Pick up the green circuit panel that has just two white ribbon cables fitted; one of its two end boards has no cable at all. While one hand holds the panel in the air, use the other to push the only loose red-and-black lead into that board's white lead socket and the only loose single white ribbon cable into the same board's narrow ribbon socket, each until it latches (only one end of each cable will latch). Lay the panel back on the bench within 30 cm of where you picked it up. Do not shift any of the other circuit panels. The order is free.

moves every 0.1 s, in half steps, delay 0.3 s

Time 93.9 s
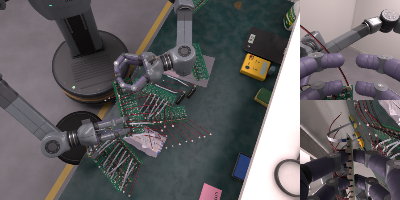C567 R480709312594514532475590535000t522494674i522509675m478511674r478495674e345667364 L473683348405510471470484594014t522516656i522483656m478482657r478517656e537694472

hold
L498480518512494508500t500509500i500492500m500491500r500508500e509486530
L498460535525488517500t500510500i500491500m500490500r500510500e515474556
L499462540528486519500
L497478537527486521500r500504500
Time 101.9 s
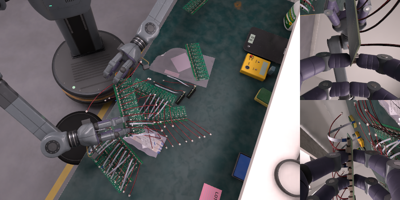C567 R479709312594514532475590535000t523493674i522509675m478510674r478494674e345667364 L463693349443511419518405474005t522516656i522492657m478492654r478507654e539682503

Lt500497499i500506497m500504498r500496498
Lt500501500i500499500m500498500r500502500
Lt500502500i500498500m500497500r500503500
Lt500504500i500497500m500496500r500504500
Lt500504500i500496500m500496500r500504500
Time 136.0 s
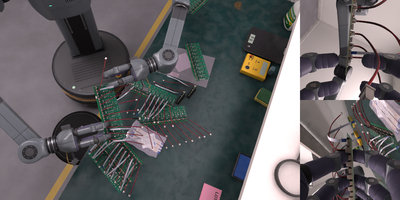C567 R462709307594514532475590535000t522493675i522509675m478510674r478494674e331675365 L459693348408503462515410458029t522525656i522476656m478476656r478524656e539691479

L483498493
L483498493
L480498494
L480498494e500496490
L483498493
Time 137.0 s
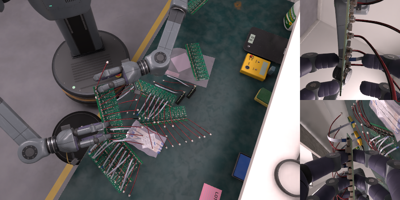C567 R462709307594514532475590535000t522493675i522509675m478510674r478494674e331675365 L451692345408503462515410458029t522524656i522476656m478476656r478524656e538692474

L496500499t500498499i500502499m500502499r500497499
L496500499t500498499i500504498m500504498r500495498
Lt500499499r500497498
Lt500498499i500503499m500504499r500497499
hold
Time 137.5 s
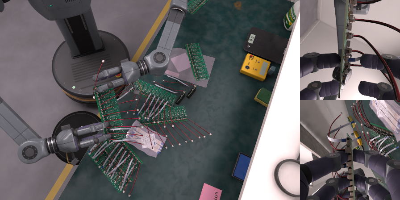C567 R462709307594514532475590535000t522493675i522509675m478510674r478494674e331675365 L451692345408503461515410458024t522522655i522478655m478478655r478521655e538692474

Lt500498500i500502500r500498500
Lt500498500i500502500m500502500r500498500
Lt500498500i500502500r500498500
Lt500497500i500502500m500502500r500498500
Li500503500m500502500r500498500
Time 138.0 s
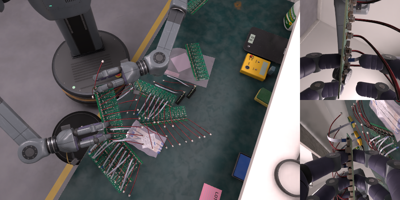C567 R462709307594514532475591534000t522493675i522509675m478510674r478494674e331675365 L450692345408503461515410458019t522520655i522482654m478482654r478518654e538692474

Lt500497500i500503500m500503500r500497500
Lt500497499i500504499m500504499r500496499
Lt500496499i500505499m500505499r500495499
Lt500495498i500506498m500505498r500495498
Lt500495498i500507498m500505498r500495498
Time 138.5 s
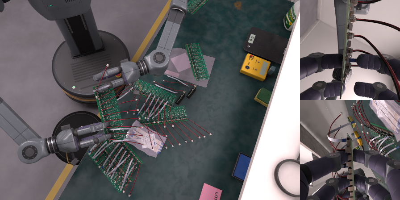C567 R462709307594514532475590535000t522493675i522509675m478510674r478494674e331675365 L451692345408503461515410458013t522517655i522485654m478486654r478514654e538692474

Lt500494497i500508497m500505498r500495498
Lt500494498i500508497m500504499r500496499
Li500509497
Lt500494498i500509496m500503500r500497500
hold
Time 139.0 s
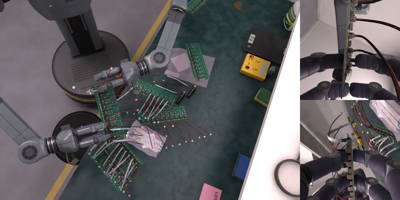C567 R462709307594514532475590535000t522493675i522509675m478510674r478494674e331675365 L451692345408503461515410458009t522514654i522486655m478492652r478508652e538692474

Li500510495r500497499
hold
hold
Lt500497499i500505498m500501499r500499499
Lt500500499i500501500m500501500r500499500
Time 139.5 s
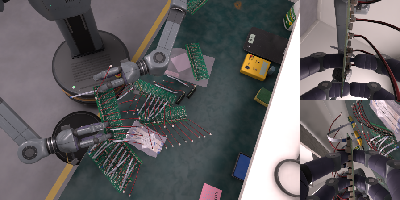C567 R462709307594513532475590535000t522493675i522509675m478510674r478494674e331675365 L451692345408503461515410458009t522514655i522486655m478492653r478508653e538692474

Lt500502500i500499500m500498500r500502500
Lt500503500i500497500m500497500r500503500
Lt500504500i500496500m500496500r500504500
Lt500508501i500492500m500490501r500510501
Lt500507500i500492500m500489502r500512502
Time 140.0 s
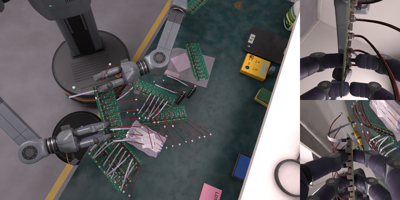C567 R462709307594513532475590535000t522493675i522509675m478510674r478494674e331675365 L451692345408503461515410458012t522516655i522484656m478490653r478509653e538692474

Li500495500m500490502r500510502
Lt500502500
Lm500497501r500503501
hold
Lm500499501
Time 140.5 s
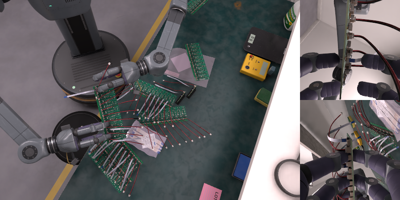C567 R462709307594514532475590535000t522493675i522509675m478510674r478494674e331675365 L450692345408503461515410458028t522524655i522476656m478478655r478522655e538692474

hold
hold
L506500502t500508500i500492500m500491500r500509500
L511500505t500512506i500483511m500483511r500517511
L514498507t500518517i500478519m500478519r500522519
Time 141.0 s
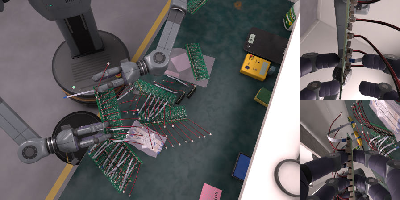C567 R462709307594514532475590535000t522493675i522509675m478510674r478494674e331675365 L451692345408503461515410458029t522525656i522476656m478477656r478523655e538692474

L517498507t500523519i500481516m500481516r500519516
Ri500446456r500550457 L523500509i500484510m500484510r500516510
L527500511m500491503
L530498513
L534498514i500499500
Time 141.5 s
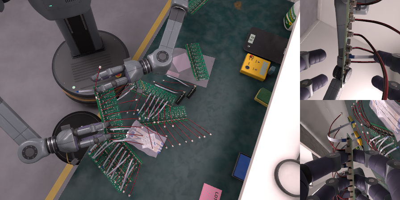C567 R462709307594514532475590535000t522493675i522509675m478510674r478494674e331675365 L455692346408503461515410458082t522551675i522450674m478450674r478549674e538691477

L544498518t500506500i500505500m500505500r500495500
L550498522t500501500i500501500m500499500r500500501
L556498524i500499500m500499500r500501500
L556498524
L556498524500500500500
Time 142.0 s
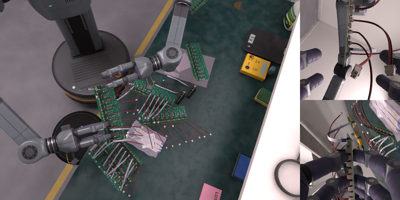C567 R462709307594514532475590535000t522493675i522509675m478510674r478494674e331675365 L466692351408503461515410458090t522557676i522448676m478448676r478552676e539689483

L558496525500496500500
L562492533500488500500
L566488538500478500500
L568484542500470500500
L570482543500468500500
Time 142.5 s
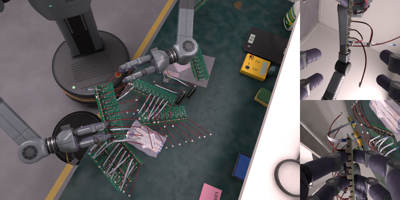C567 R462709307594514532475590535000t522493675i522509675m478510674r478494674e331675365 L483691358410503457517410459090t522555676i522445676m478446676r478555676e540685494

L570482543500466500500
R500500500 L569482540500466500500e472444587
L569482540500466500500e466454586
L571482541500466500500
L570484543500466500500
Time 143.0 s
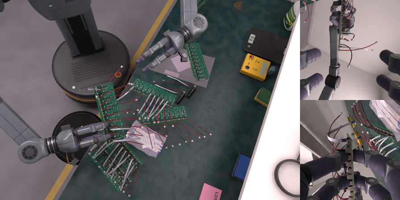C567 R462709307594514532475590535000t522493675i522509675m478510674r478494674e331675365 L503686369428503431528410466090t522555676i522445676m478446676r478555676e535669520

L568484542500466500500
L569482540498466499500
L564484537500468500500
L539490522500480500500
L512496508
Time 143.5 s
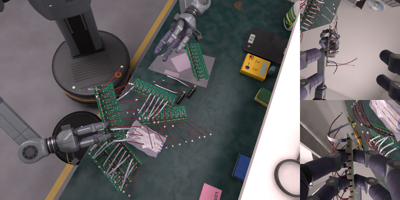C567 R462709307594514532475590535000t522493675i522509675m478510674r478494674e331675365 L524681380454503411537410478090t522555676i522445676m478446676r478555676e523660540

hold
hold
R516500494497512505500 L498500499
R532500485493526507500
R537500484493530507500
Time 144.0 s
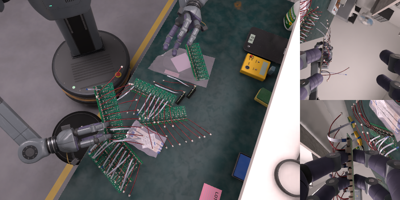C567 R462709307594514532475590535000t522493675i522509675m478510674r478494674e331675365 L529680383462503407539410481090t522555676i522445676m478446676r478555676e520659544

R537502484494532508500
R538500483493532510500e486484503
R537500484492532509500e492486502
R537500484492532509500
R537502484493530510500
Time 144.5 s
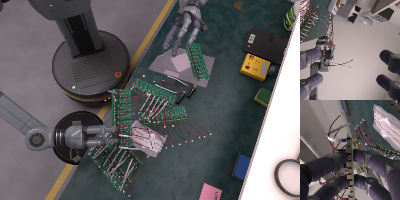C567 R472710301597522505477591535000t522493675i522509675m478510674r478494674e327672365 L529680383462503408539410481090t522555676i522445676m478446676r478555676e520659544

R540502484494530508500
R540502484493532507500
R539502485492532509500
R540502484492532509500
R542500485493532507500
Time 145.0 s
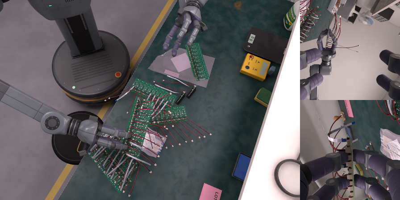C567 R483711296592530475480591536000t522493675i522509675m478510674r478494674e330673365 L529680383462503408539410481090t522555676i522445676m478446676r478555676e520659544

R540502484493532507500
R541502482492532509500
R543504483494532508500
R542502485493532507500
R542502485492530509500
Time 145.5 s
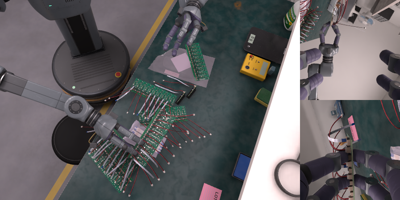C567 R493713290578534448483592534000t522493675i522509675m478510674r478494674e342677364 L529680383462503408539410481090t522555676i522445676m478446676r478555676e520658544

R543500483492530509500
R541500482493532507500
R540506484494530508500
R537512484496526509500
R528526483502520508500
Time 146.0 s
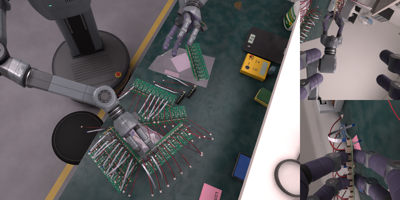C567 R504713284557535426485593533000t522493675i522509675m478510674r478494674e365678367 L529680383462503408539410481090t522555676i522445676m478446676r478555676e520658544

R521540483507512507500
R512550482510504507500
R510554482513500506500
R506552487514500507500
R505544493514500507500
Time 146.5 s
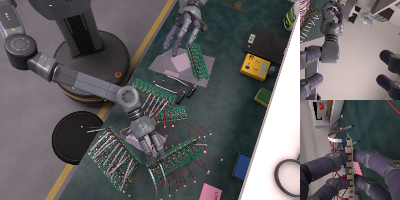C567 R511722279542542420483591538000t522493675i522509675m478510674r478494674e385682375 L529680383462503408539410481090t522555676i522445676m478446676r478555676e520658544

R501540498514500507500
R499534502513502506500
R499526502511502505500
R499520502507500505500
R499514502503500502500
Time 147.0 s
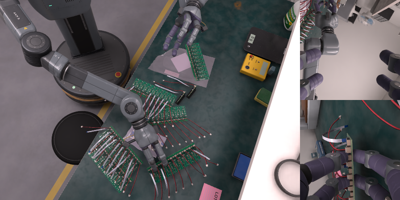C567 R512735277539555426477583550000t522493675i522509675m478510674r478494674e394687382 L529680383462503407539410481090t522555676i522445676m478446676r478555676e520658544

R499510502
R497506501502500501500
hold
hold
hold
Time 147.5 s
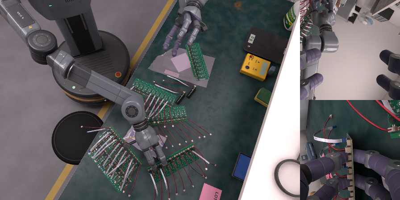C567 R511740278537559428475581553000t522493675i522509675m478510674r478494674e397688385 L529680383462503408539410481090t522555676i522445676m478446676r478555676e520658544

hold
hold
R498500499
hold
hold
R500498500t500530481i500456470m500456470r500541470
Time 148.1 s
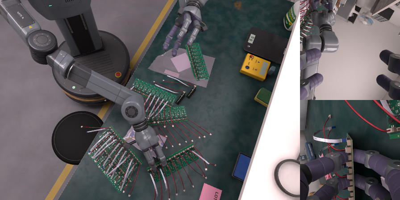C567 R511740278537559428475581553000t522493675i522509675m478510674r478494674e397688385 L529680383462503408539410481090t522555676i522445676m478446676r478555676e520658544

R501496498t500511495i500483492m500483492r500516492
R501496498t500499500i500500501m500500501r500500501
R500496500t500498500i500502500m500502500r500499500
R500494500t500498499i500503499m500503499r500498499
R501494498t500497499i500503499m500503499r500497499
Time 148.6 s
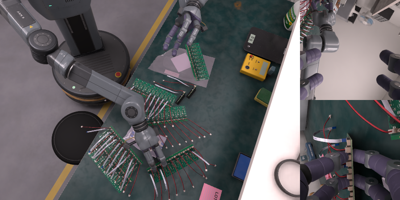C567 R511739277537559428475581553000t522491675i522510675m478511675r478493675e398688386 L529680383462503408539410481090t522555676i522445676m478446676r478555676e520658544

Rt500493500i500506500m500506500r500492500
Rt500493501m500507501r500492501
R496498502m500505501
R494496505m500502501
R494494508m500499500
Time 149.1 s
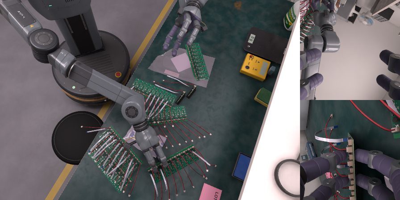C567 R512738277537559428475581553014t522484675i522517675m478518675r478485675e399688386 L529680383462503408539410481090t522555676i522445676m478446676r478555676e520658544

R496496509503500499500m500497500
R497500508i500499500m500497500
R497504505503500502500
R498508503503500502500
R498508503503500502500
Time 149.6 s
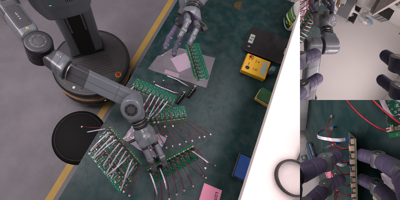C567 R511738279537560429475580554017t522482676i522518676m478519676r478483676e394687382 L529680383462503408539410481090t522555676i522445676m478446676r478555676e520658544

R498508503503500502500
R498506503503500502500
R498508503503500502500
R499508502504500501500
R498504503
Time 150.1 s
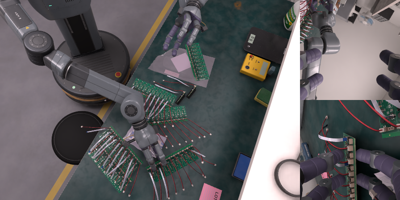C567 R510740280536563431473578557016t522482676i522517676m478517676r478483676e395687383 L529680383462503408539410481090t522555676i522445676m478446676r478555676e520658544

R495502507502500501500
R495502507503500502500i500503501m500502501
R497502505
R497502508502500501500
R497500508i500504501
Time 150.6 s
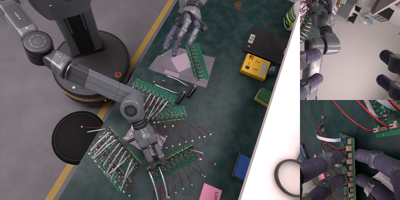C567 R509741282535565433472576559014t522482676i522516675m478516676r478483676e394687382 L529680383462503408539410481090t522555676i522445676m478446676r478555676e520658544

R496500509502500501500
R494498508m500502500
R497498505
Ri500503501
hold
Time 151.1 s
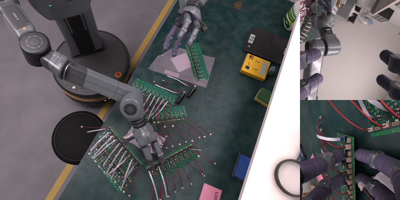C567 R508741284534567434471574560016t522482676i522518676m478518676r478483676e392686380 L529680383462503408539410481090t522555676i522445676m478446676r478555676e520659544

hold
Ri500501500
R499498502t500495500i500506500m500506500r500495500
R497492505t500487500i500516500m500516500r500486500
R495484507t500480500i500527499m500527499r500479500
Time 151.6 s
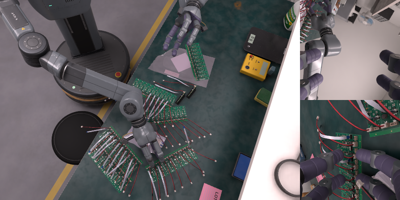C567 R508741284534567434471574560017t522482676i522519676m478518676r478483676e391686380 L529680383462503408539410481090t522555676i522445676m478446676r478555676e520658544

R494478508t500478500i500533498m500533498r500477500
R494472508i500529497m500529498
R495462511i500520497m500521498
R492452512i500506499
R487446513i500491502m500496501e471466482
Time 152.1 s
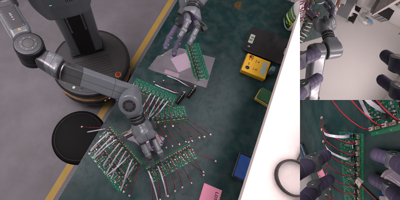C567 R507736286534567434471575560074t522457676i522550675m478549675r478459676e388683377 L529680383462503408539410481090t522555676i522445676m478446676r478555676e520658544

R474444514502498501500i500487502m500488502
R454444517502496501500i500489502m500487502
R436444519500496500500i500494501m500491501
R425444521500494500500
R422444522503492499500
